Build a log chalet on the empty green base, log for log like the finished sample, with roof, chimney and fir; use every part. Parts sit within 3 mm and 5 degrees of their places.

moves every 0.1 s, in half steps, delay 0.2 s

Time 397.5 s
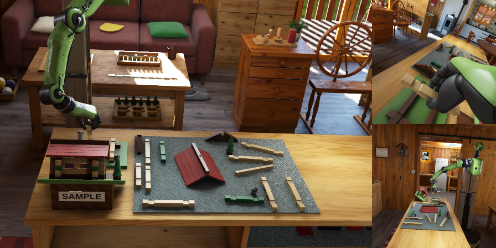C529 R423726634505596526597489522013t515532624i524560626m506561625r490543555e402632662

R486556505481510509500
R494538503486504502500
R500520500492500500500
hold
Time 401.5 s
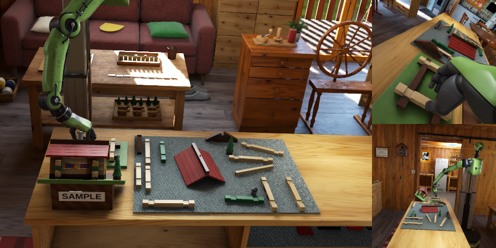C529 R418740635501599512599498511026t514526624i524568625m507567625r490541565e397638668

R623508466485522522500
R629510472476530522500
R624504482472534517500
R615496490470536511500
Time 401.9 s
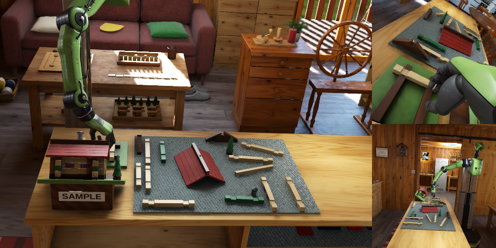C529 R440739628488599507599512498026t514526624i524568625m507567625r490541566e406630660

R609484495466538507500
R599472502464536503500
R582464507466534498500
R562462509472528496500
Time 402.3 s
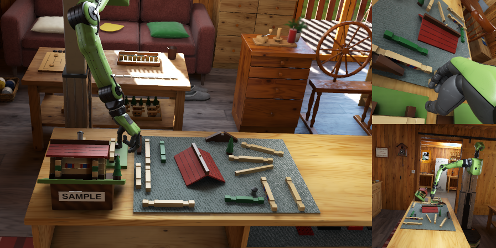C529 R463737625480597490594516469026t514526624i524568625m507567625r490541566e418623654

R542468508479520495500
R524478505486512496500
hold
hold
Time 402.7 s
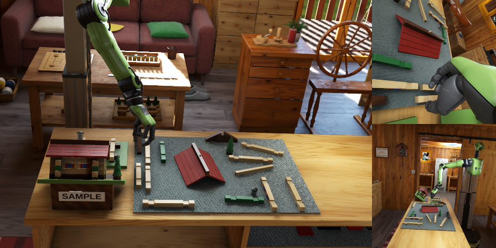C529 R475730627479595477587507451026t514526624i524568625m507567625r490541566e426619652

hold
R500500500
hold
B505500500
B515500500
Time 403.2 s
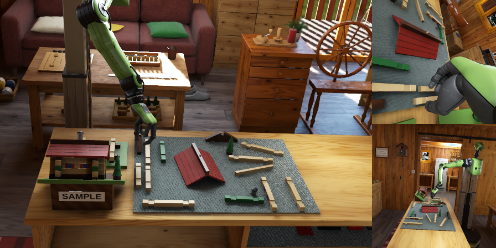C529 R476729627479595475586506449026t514526624i524568625m507567625r490541566e426619652

B527500500
B538500500
B548500499
B556500499
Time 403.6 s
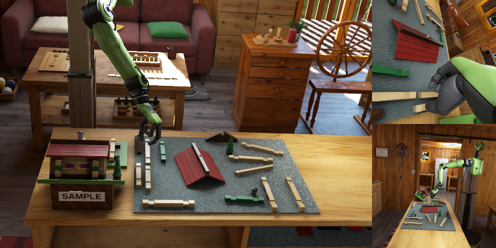C529 R483729627480595475586506450026t514526624i524568625m507567625r490541566e432619652

B562500499
B566500499
B568500499
B569500499
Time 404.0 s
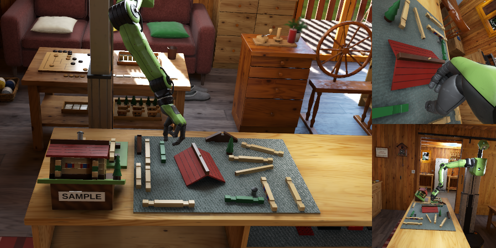C529 R507729630479595475586506449026t514526624i524568625m507567625r490541566e454619655

B567500499
B564500499
B558500499
B551500499
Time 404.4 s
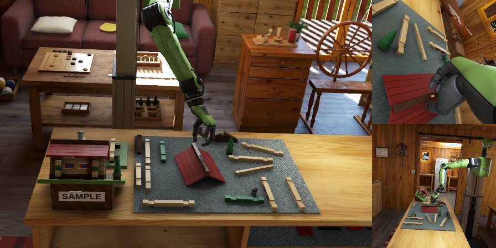C529 R535729632479595475586506449026t514526624i524568625m507567625r490541566e482619657

B542500499
B531500499
B520500500
B509500500
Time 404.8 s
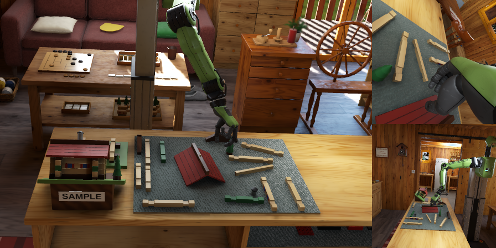C529 R555729634479595475586506449026t514526624i524568625m507567625r490541566e504619659

hold
hold
hold
hold
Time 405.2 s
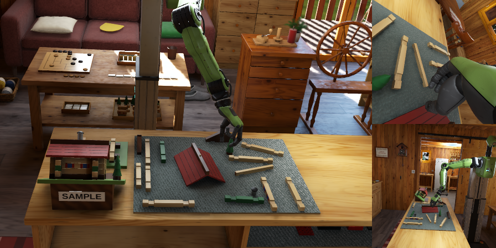C529 R558729635479595475586506449026t514526624i524568625m507567625r490541566e509619660

hold
hold
hold
R508496488496508496500
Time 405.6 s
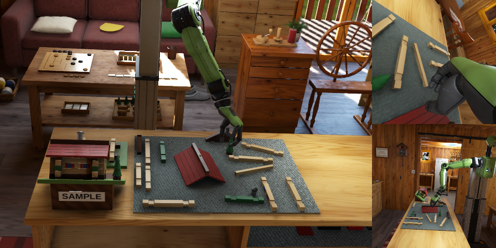C529 R558729635479595475586506449026t514526624i524568625m507567625r490541566e509619660

R518494475491516490500
R530492462485528484500
R535492455484540479500
R535496458484550477500
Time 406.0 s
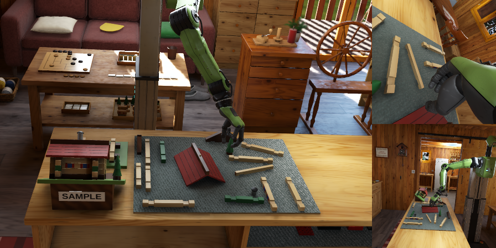C529 R561728631481595473582500442026t514526624i524568625m507567625r490541566e508621661

R537504466487556477500
R540514488492558480500
R542522508499558484500
R549530536506558489500
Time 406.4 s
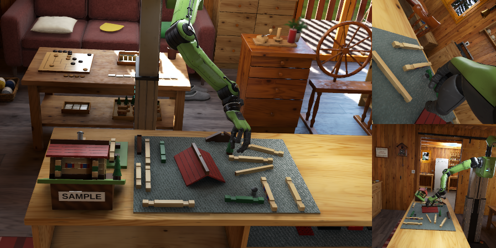C529 R568729623486594470554482418026t514526624i524568625m507567625r490541566e505637667

R555538561513556491500
R557538575517548492500
R553532573517536495500
R541524557514522498500
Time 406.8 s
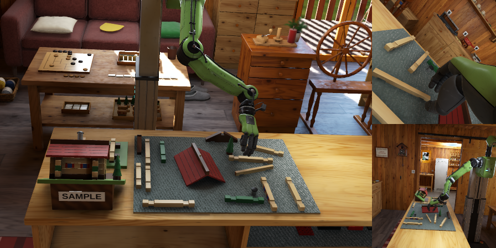C529 R579737633483597483515485402026t514526624i524568625m507567625r490541566e516657679

R527518535510510499500
R512510516504504499500
hold
hold
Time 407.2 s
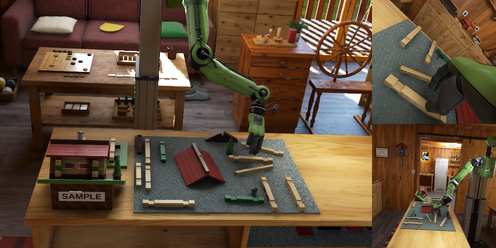C529 R586742644483598494500494400026t514526624i524568625m507567625r490541566e527665689

R500518500503500497500
R501534501506500497500
R501542501506498497500
R501538499506498497500
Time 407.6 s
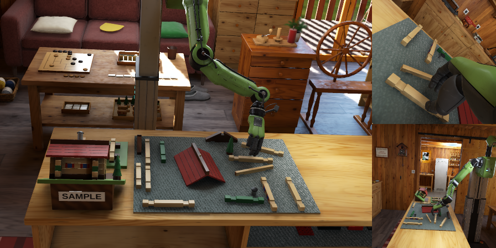C529 R586744644484599496500496400026t514526624i524568625m507567625r490541566e528666689

R499532499504500496500
R497522500503500497500t501505500i500496500m500495500
R499510501501500499500t501506500i500495500
R500502500i500495500m500494500
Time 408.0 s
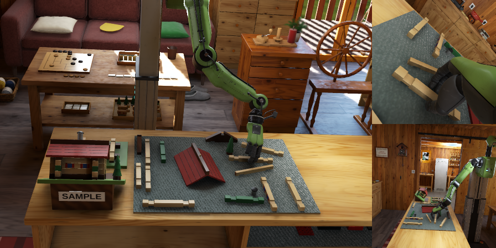C529 R587751644486599500500500400026t514526624i524568625m507567625r490541566e531668692

Rt500505500i500494500m500494500
Rt500502500i500495500m500499500
Rt500500499i499494500
Rt500506498i499498499m500497498
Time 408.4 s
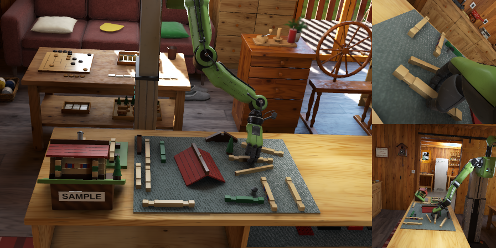C529 R587752644487599500500500400015t515531625i524562626m507561626r490541566e532668693

Rt501511497i499496498m499494498r500500498
R500500500t502516495i499495497m499492497r500500497
R500486500499500501500t502515496
R500468500494500503500r500500497
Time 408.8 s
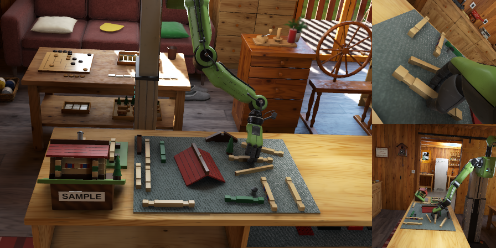C529 R587752644487599500500500400014t515532624i524561625m506561625r490541565e532668693

R492456497491500502500t501513496r500500497
R479452492490500504500
R450454483486500505500r500500497
R423458478481498503500
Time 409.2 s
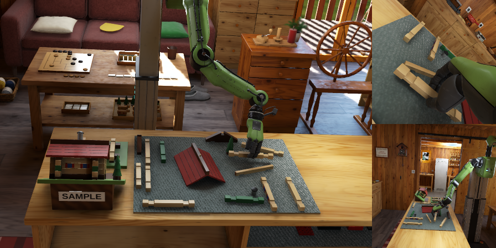C529 R585746643485599496500496400013t515533624i524561625m506561625r490541561e529667690

R400458485480492502500
R391456496482488501500r500501498
R396460513487486501500
R407466525493488501500
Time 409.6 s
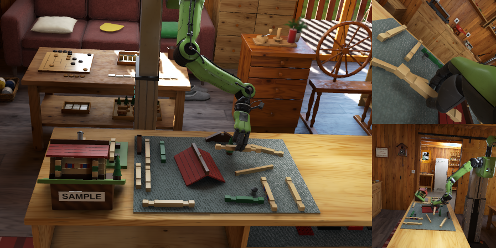C529 R568736639484597482504483402013t515533624i524561625m506561625r490541559e512660682

R434478528497490503500t500513496r500501498
R458488522500494503500
R481496512
hold
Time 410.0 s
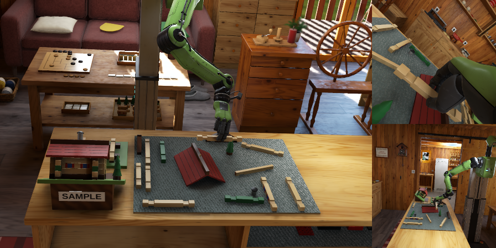C529 R551729644485596476512478403013t515533624i524561625m506561625r490542556e497644672

hold
hold
hold
R500502500
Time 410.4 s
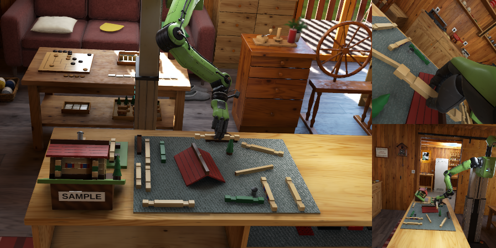C529 R549729644484596476513478403013t515533624i524561625m506561625r490542556e496642671

hold
hold
R501500501500498500500
hold
R500500500500500500500
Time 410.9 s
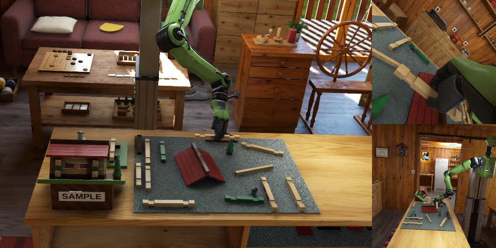C529 R549729644484596477513478403013t515533624i524561625m506561625r490542556e496642671

B498500500
B491500500
B480500500
B468500500
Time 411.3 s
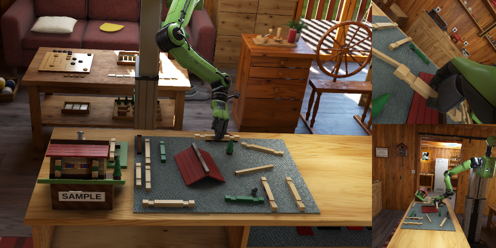C529 R549730644484596477513479403013t515533624i524561625m506561625r490542556e496642671

B459500500
B450500500
B443500500
B437500500
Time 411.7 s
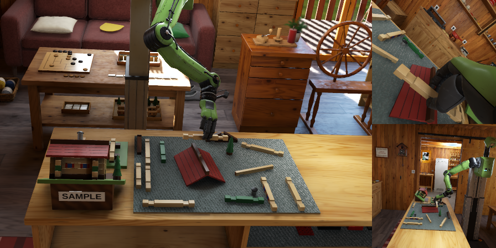C529 R535730643484596477513479403013t515533624i524561625m506561625r490542556e484642670

B433500500
B430500500
B430500499
B431500499
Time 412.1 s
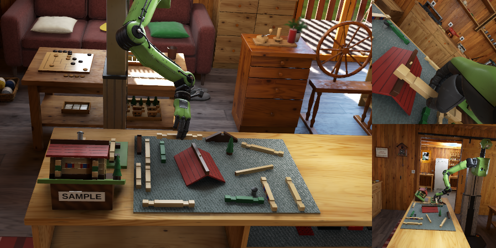C529 R508730640484596477513479403013t515533624i524561625m506561625r490542556e458642668

B434500500
B439500500
B445500500
B453500500
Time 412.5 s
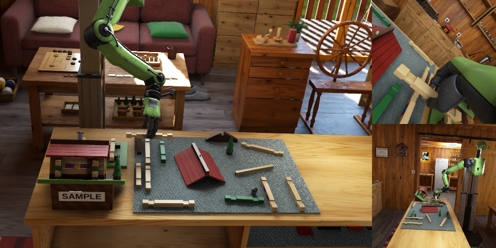C529 R479729638484596477513479403013t515533624i524561625m506561625r490542556e429642665

B462500500
B472500500
B483500500
hold
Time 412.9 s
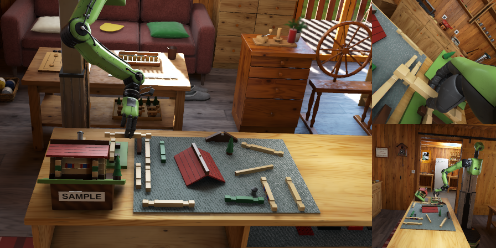C529 R460729636485596477513479403013t515533624i524561625m506561625r490542556e409642663

hold
R501502501 B500500500
R487506506503500500500
R464512514506498500500
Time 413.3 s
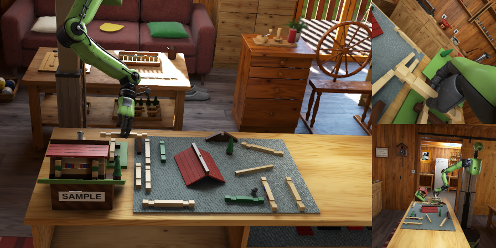C529 R458729636484596477513479403013t515533624i524561625m506561625r490542556e405642663

R434520525510498499500
R413526535516500499500
R405528541518502499500
R407528541520504501500
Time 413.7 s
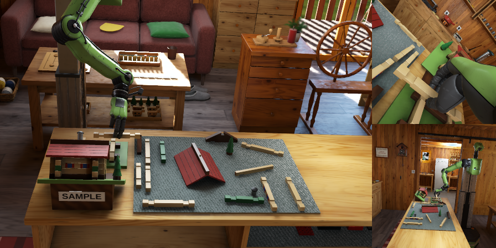C529 R448733639485597482514484402013t515533624i524561625m506561625r490542556e401639663

R429530532517504501500
R455534519513504499500
R480534508508502500500
R494530503
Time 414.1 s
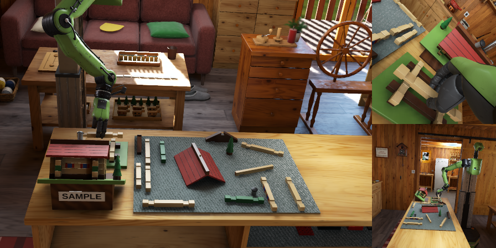C529 R432738647485599494512496401013t515533624i524561625m506561625r490542556e392634663

R501518501503500500500
hold
hold
hold
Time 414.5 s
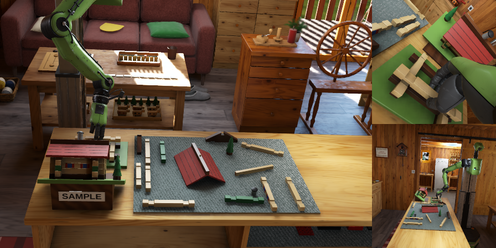C529 R431744648484599498511500401013t515533624i524561625m506561625r490542556e390638667

R500500500499500501500
hold
R499502501
R499506501501500501500
R500508500
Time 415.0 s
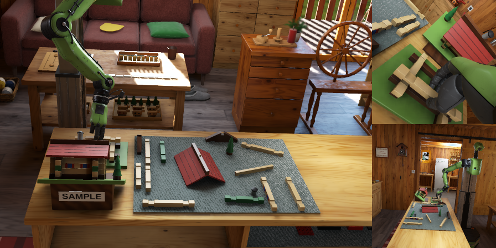C529 R431744648484599498511499401013t515533624i524561625m506561625r490542556e390638667

R500510500
R500510500
R500510500501500499500
R501506501
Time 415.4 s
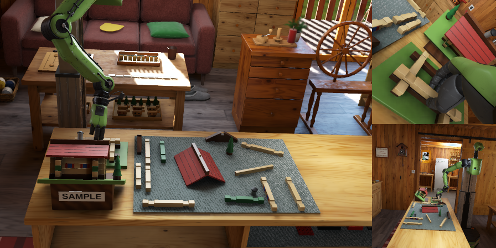C529 R430746648483599498511500401013t515533624i524561625m506561625r490542556e389640668

R500502500500500500500
hold
R500502500
hold
